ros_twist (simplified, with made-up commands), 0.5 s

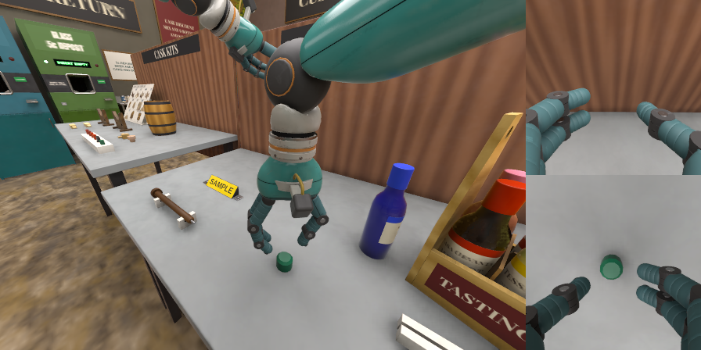R 381 150 69, -1 0 -100, -64 77 0, 44, tips 0 -31 145, 12 30 146, -12 30 146. L 634 344 341, 89 -11 -43, -12 -99 1, 44, tips 0 31 145, 12 -30 147, -12 -30 146. Base. Head 36 26. Camera 183 53 292, 73 52 -43, 58 -81 0

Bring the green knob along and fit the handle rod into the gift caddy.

right_twist: {linear: {x: 0.004, y: -0.004, z: -0.042}, angular: {x: 0.00, y: -0.01, z: 0.00}}
right_gripper: {position: 0.032}
right_thumb: {thumb_x: 0.000, thumb_y: 0.018, thumb_z: -0.003}
right_index: {index_x: 0.000, index_y: -0.013, index_z: -0.002}
right_middle: {middle_x: 0.000, middle_y: -0.013, middle_z: -0.002}
left_twist: {linear: {x: 0.000, y: 0.000, z: 0.000}, angular: {x: 0.00, y: 0.00, z: 0.00}}
left_gripper: {position: 0.044}
left_thumb: {thumb_x: 0.000, thumb_y: 0.000, thumb_z: 0.000}
left_index: {index_x: 0.000, index_y: 0.000, index_z: 0.000}
left_middle: {middle_x: 0.000, middle_y: 0.000, middle_z: 0.000}
cmd_vel: {linear: {x: 0.000, y: 0.000}, angular: {z: 0.000}}
head: {pan: 0.00, tilt: 0.00}
